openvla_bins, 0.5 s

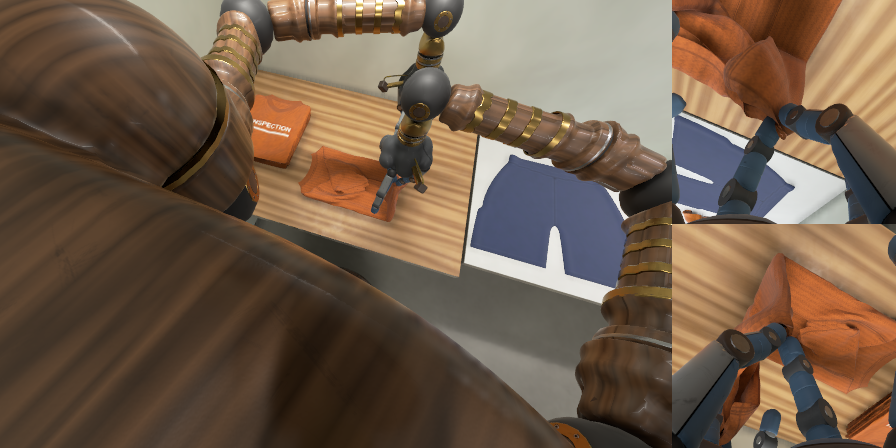R 177 -133 657, 8 32 94, -81 -53 25, 0, tips 0 -11 182, 116 0 177, 0 7 182, -115 0 177. L 244 -320 722, 8 44 90, -80 -51 32, 0, tips 0 7 179, 116 0 177, 2 -12 180, -116 0 177. Base. Head 38 70. Camera 1657, 0 -33 -94

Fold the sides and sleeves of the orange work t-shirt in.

119 128 128 128 131 128 0 128 128 128 128 128 128 128 128 128 128 128 128 121 123 130 127 131 127 0 128 128 128 128 128 128 128 128 128 128 128 128 128 128 128 128 128
